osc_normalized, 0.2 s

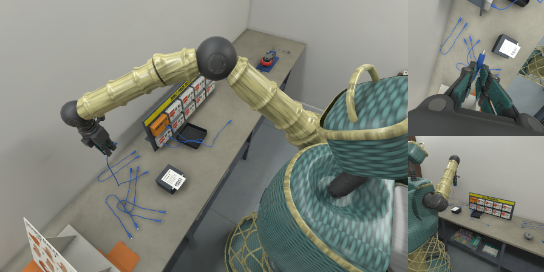R 834 153 1202, 1 -6 -100, -100 -9 0, 11. Base. Camera 228 337 1912, 33 -49 -81, -86 -51 -4

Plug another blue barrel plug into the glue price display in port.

[0.008, 0.023, 0.366, 0.001, -0.005, 0.240, 0.90, 0.000, 0.000, 0.000]
